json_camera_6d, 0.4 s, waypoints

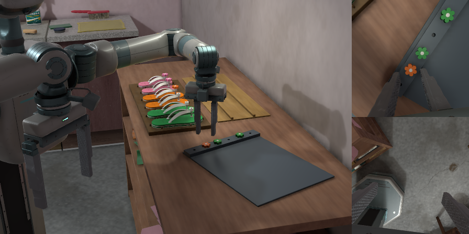R -227 140 995, 3 92 38, -49 35 -80, 128. L 102 47 1648, 3 92 39, 95 10 -30, 41. Base. Camera 753, -3 -92 -38
{"right": {"position": [-0.227, 0.140, 0.995], "rotation": [0.869, 0.167, -0.465, -0.493, 0.347, -0.798], "gripper": 0.128}, "left": {"position": [0.102, 0.047, 1.648], "rotation": [0.312, -0.375, 0.873, 0.950, 0.095, -0.298], "gripper": 0.041}, "base": [0.000, 0.000, 0.000]}

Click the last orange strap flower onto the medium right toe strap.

{"right": {"position": [-0.227, 0.140, 0.995], "rotation": [0.869, 0.167, -0.465, -0.493, 0.346, -0.798], "gripper": 0.128}, "left": {"position": [0.103, 0.088, 1.663], "rotation": [0.328, -0.370, 0.869, 0.944, 0.099, -0.314], "gripper": 0.041}, "base": [0.000, 0.000, 0.000]}
